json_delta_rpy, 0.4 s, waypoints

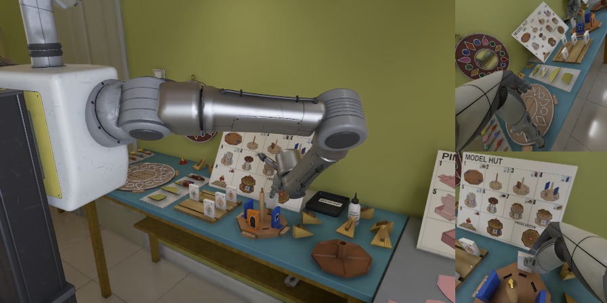R 626 -285 98, 4 45 -89, 99 -11 -1, 0, tips 17 42 134, 17 62 135, 7 48 68, -11 46 60. L 498 402 222, 0 0 -100, -82 57 0, 104, tips 9 10 133, 25 -112 135, 6 -113 135, -11 -113 131. Base. Camera -396 -704 650, 81 48 -33, 50 -86 -3

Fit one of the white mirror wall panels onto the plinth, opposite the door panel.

{"right": {"position": {"x": -0.6, "y": 1.4, "z": -3.8}, "rotation": {"roll": -0.1, "pitch": -0.2, "yaw": -0.1}, "thumb": {"thumb_x": 4.0, "thumb_y": 35.0, "thumb_z": -18.0}, "index": {"index_x": 7.9, "index_y": -35.0, "index_z": -19.5}, "middle": {"middle_x": -0.1, "middle_y": 0.0, "middle_z": -0.2}, "ring": {"ring_x": 0.0, "ring_y": 0.0, "ring_z": -0.1}}, "left": {"position": {"x": -0.4, "y": 0.3, "z": 0.3}, "rotation": {"roll": -0.1, "pitch": 0.0, "yaw": 0.0}, "thumb": {"thumb_x": 0.0, "thumb_y": -0.1, "thumb_z": 0.0}, "middle": {"middle_x": 0.0, "middle_y": 0.1, "middle_z": 0.0}}}
